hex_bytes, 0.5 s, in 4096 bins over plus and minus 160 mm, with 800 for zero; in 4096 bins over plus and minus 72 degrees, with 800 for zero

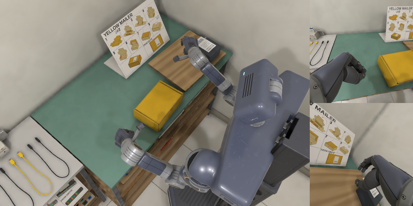R 162 1076 1030, -8 86 50, -13 -50 85, 30, tips 15 24 125, 24 69 126, 6 69 125, -10 40 66, -21 39 60. L -108 1113 527, 33 82 47, 86 -6 -50, 0, tips 14 -39 123, 22 -48 125, 4 -49 124, -12 -51 122, -27 -53 109. Base. Camera 2039, 0 85 53, 100 0 0

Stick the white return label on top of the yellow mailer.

68F8F09D06846289BDAF7800800800800800800800800800800800800800800800800800800800800800FFF800800800800800800800800800800800800800800800800800800
